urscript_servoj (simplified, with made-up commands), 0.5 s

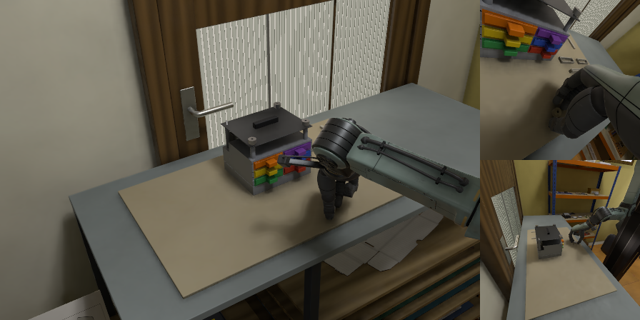R joints -34 -14 111 -35 -84 69, 426 101 27, 0 0 -100, 81 -59 0, 27, tips 20 33 149, 31 79 150, 8 79 150, -13 48 80. Torso joints 828. Base. Camera -287 491 654, 82 -22 -53, -29 -95 -6
servoj([-0.5893, -0.2412, 1.9435, -0.6038, -1.4648, 1.2074])
rq_move(196)
set_thumb([0.020, 0.033, 0.149])
set_index([0.031, 0.079, 0.150])
set_middle([0.008, 0.079, 0.150])
set_ring([-0.013, 0.048, 0.080])
set_torso([0.828])
set_base([0.000, 0.000, 0.0000])

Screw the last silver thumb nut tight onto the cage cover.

servoj([-0.5879, -0.2406, 1.9390, -0.6040, -1.4621, 1.2081])
rq_move(231)
set_thumb([0.019, 0.041, 0.148])
set_index([0.031, 0.070, 0.150])
set_middle([0.008, 0.069, 0.150])
set_ring([-0.014, 0.048, 0.079])
set_base([0.000, 0.000, -0.0002])
